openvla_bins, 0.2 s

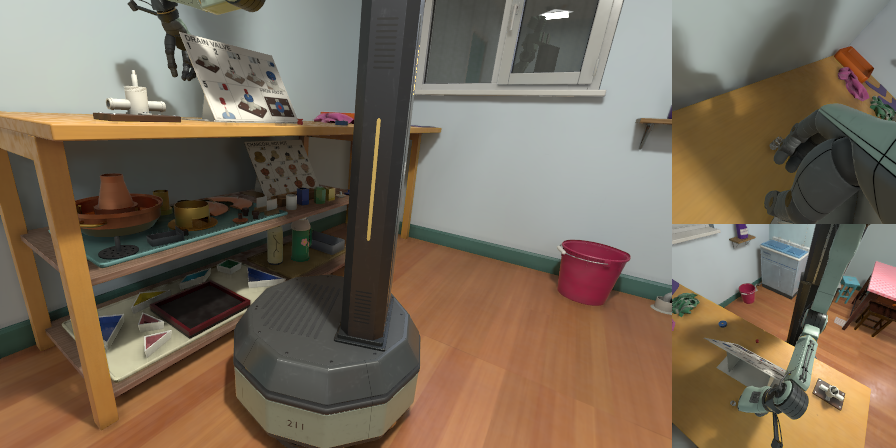R -544 -527 1153, -9 97 24, 31 -20 93, 35, tips 19 29 149, 31 83 150, 8 84 150, -14 48 79. Base. Camera 836, 5 -95 -31

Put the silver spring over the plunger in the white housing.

139 129 161 125 157 136 77 128 128 128 128 128 128 128 128 128 128 128 128 128 128 128
